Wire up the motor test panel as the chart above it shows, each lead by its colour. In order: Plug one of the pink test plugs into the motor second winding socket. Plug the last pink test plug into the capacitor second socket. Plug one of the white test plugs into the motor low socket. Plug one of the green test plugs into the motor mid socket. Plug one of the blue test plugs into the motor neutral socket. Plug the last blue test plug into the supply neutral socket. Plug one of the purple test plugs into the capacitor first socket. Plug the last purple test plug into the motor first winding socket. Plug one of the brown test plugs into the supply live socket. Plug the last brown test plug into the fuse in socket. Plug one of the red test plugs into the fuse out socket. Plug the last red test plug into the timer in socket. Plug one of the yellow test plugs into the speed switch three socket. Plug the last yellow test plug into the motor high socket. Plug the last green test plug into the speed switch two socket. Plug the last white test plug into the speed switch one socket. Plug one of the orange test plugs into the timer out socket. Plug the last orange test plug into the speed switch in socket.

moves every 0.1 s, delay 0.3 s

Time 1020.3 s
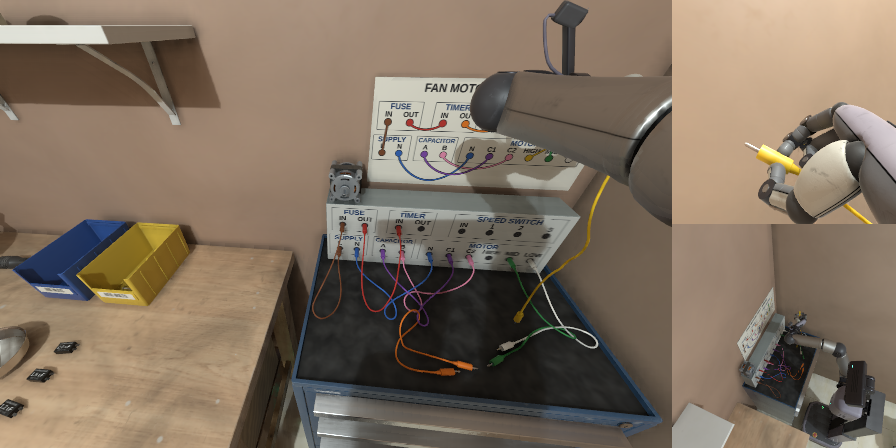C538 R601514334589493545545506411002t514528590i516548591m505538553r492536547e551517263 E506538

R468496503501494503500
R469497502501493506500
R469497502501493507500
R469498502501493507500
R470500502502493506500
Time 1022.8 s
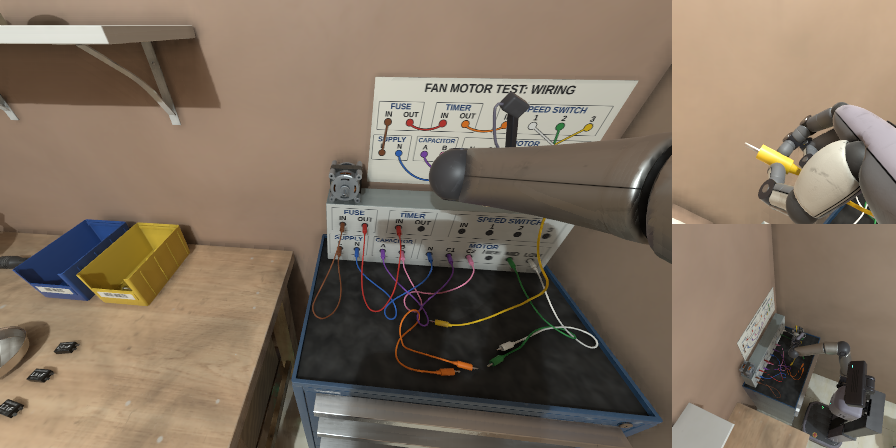C538 R590539336577499564563518424002t514528590i516548591m505538553r492536547e554515258 E506538

hold
hold
hold
hold
hold
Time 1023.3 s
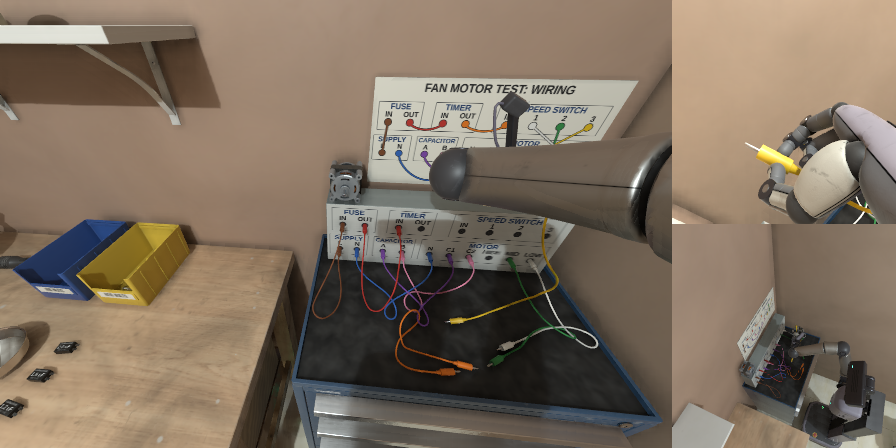C538 R590539336577499563563518424002t514528590i516548591m505538553r492536547e554515258 E506538

hold
hold
hold
hold
hold
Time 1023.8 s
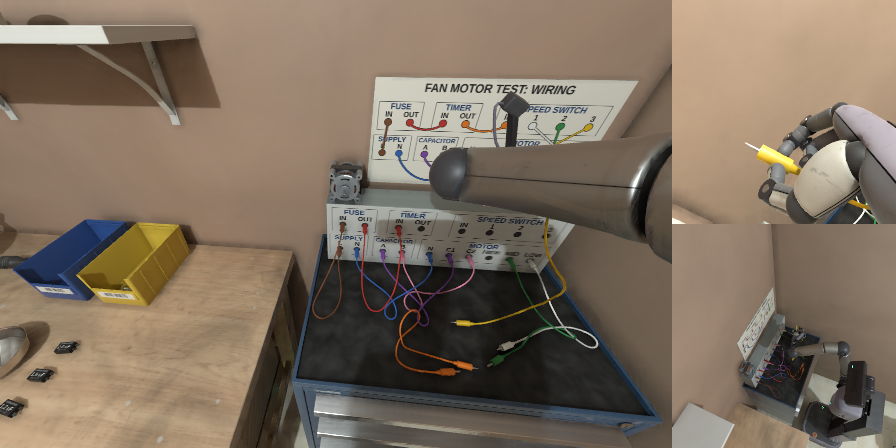C538 R590539336577499563563518424002t514528590i516548591m505538553r492536547e554515258 E506538

hold
hold
hold
hold
hold
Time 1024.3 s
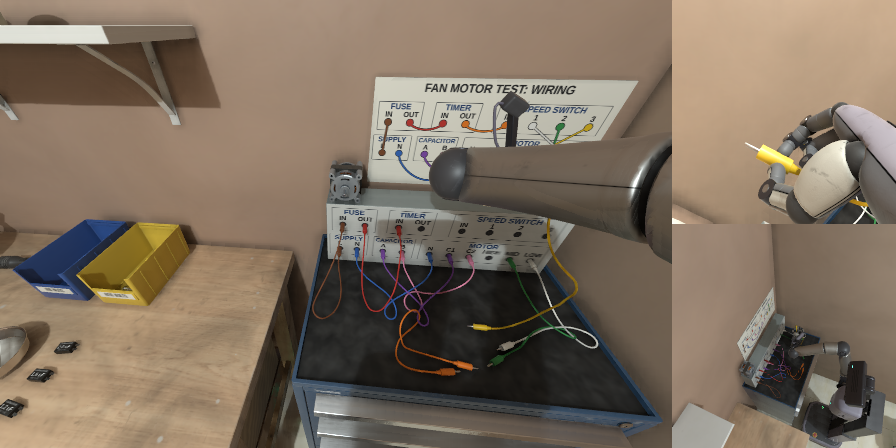C538 R590539336577499563563518424002t514528590i516548591m505538553r492536547e554515258 E506538

hold
hold
hold
hold
hold
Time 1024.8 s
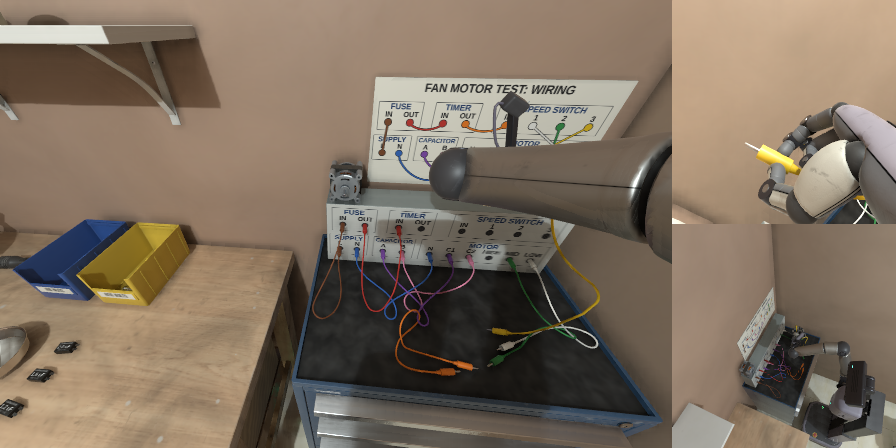C538 R590539336577499563563518424002t514528590i516548591m505538553r492536547e554515258 E506538

hold
hold
hold
hold
hold
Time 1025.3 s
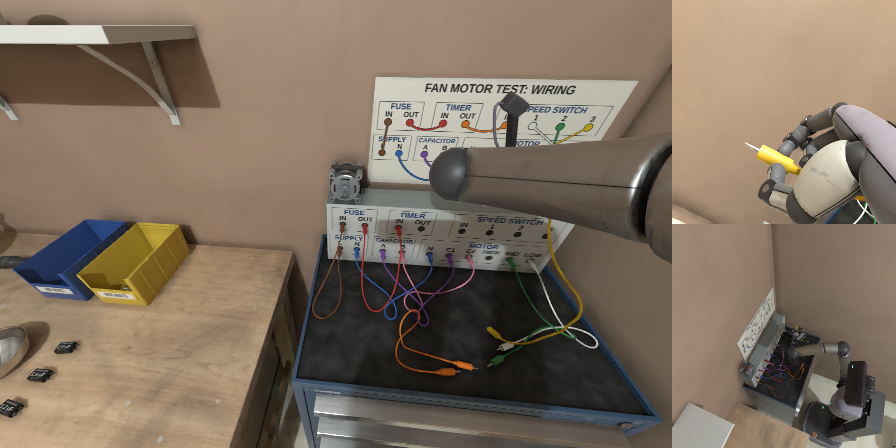C538 R590539336577499563563518424002t514528590i516548591m505538553r492536547e554515258 E506538

hold
hold
hold
hold
hold
